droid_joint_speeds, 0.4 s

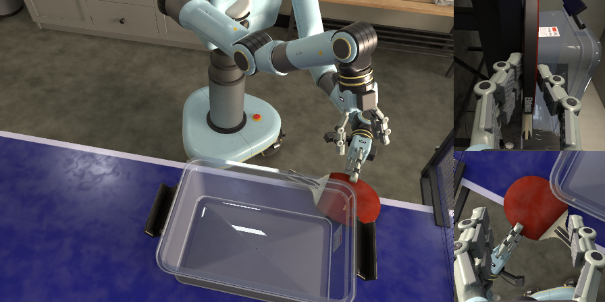R joints 94 -9 47 -7 -103 24, 776 -158 225, 46 -3 -89, -29 -95 -12, 79. L joints 55 -15 45 80 -44 0, 766 -95 10, 59 -81 0, 0 1 100, 14. Torso joints 221. Camera 1049 -696 885, -51 34 -79, 55 84 1

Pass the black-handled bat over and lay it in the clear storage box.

[-0.01, -0.01, 0.01, -0.02, 0.00, 2.05, 0.24, -0.23, 0.00, 0.66, -0.36, -0.15, 0.54, 0.99, 0.000]
